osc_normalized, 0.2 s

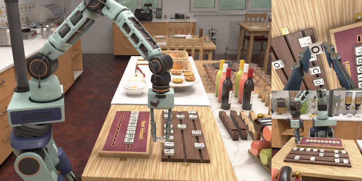R 456 -308 77, 1 -1 -100, -95 30 -1, 35. Base. Camera 131 -1329 629, 21 92 -33, 97 -22 -1

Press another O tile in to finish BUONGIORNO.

[-0.226, 0.110, -0.005, 0.000, 0.000, 0.000, 0.62, 0.000, 0.000, 0.000]
